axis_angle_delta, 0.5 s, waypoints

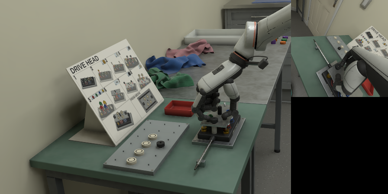R 406 -290 67, 0 -1 -100, 98 18 0, 17, tips 25 40 155, 24 95 157, 9 62 106, -14 57 94, -30 56 85. Base. Camera 444 875 599, 15 -93 -35, -99 -12 -9

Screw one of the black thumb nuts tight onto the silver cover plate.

position: 2.0 2.0 -0.1; rotation: -0.07 0.09 0.99 1.8; gripper: 0.5; thumb: 0.0 0.0 0.0; index: 0.1 -0.2 -0.1; middle: 0.0 0.0 -0.1; ring: 0.0 0.0 0.0; little: 0.0 0.0 0.0
base: 0.0 0.0 -0.1
